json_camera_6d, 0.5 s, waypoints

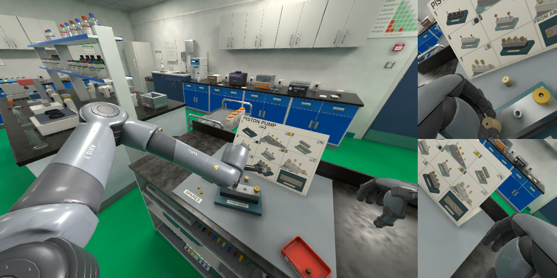R 444 191 378, 0 85 52, 40 -48 78, 57, tips 17 10 124, 27 83 125, 6 84 125, -16 84 121. L 115 183 597, 0 89 45, -20 44 -88, 13, tips 17 -29 123, 25 -58 124, 6 -59 125, -14 -42 57. Base. Camera 584, 0 -85 -52
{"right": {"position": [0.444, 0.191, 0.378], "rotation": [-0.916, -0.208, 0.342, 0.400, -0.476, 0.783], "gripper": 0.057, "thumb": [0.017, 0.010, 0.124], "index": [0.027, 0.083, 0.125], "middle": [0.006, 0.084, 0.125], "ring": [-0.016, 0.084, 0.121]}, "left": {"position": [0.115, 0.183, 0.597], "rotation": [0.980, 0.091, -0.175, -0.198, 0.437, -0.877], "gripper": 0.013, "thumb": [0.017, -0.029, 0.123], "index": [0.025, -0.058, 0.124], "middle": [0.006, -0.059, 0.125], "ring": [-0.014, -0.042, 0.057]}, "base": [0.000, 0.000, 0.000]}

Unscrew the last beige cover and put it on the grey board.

{"right": {"position": [0.444, 0.191, 0.377], "rotation": [-0.916, -0.208, 0.342, 0.400, -0.477, 0.782], "gripper": 0.057, "thumb": [0.017, 0.010, 0.124], "index": [0.027, 0.084, 0.125], "middle": [0.006, 0.083, 0.125], "ring": [-0.016, 0.084, 0.121]}, "left": {"position": [0.112, 0.182, 0.597], "rotation": [0.656, -0.398, 0.641, 0.751, 0.260, -0.607], "gripper": 0.000, "thumb": [0.017, -0.036, 0.121], "index": [0.024, -0.055, 0.123], "middle": [0.006, -0.053, 0.123], "ring": [-0.013, -0.042, 0.057]}, "base": [0.000, 0.000, 0.000]}
